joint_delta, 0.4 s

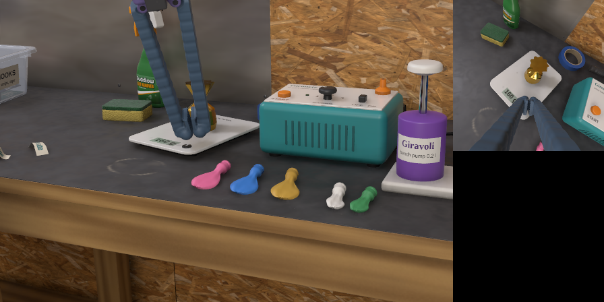R joints 37 35 134 116 17 4, 580 -287 62, 39 2 -92, 38 -91 14, 0. Torso joints 216. Camera -582 -894 442, 86 40 -32, 41 -91 -4

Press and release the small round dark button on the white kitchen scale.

R500511501535505464500
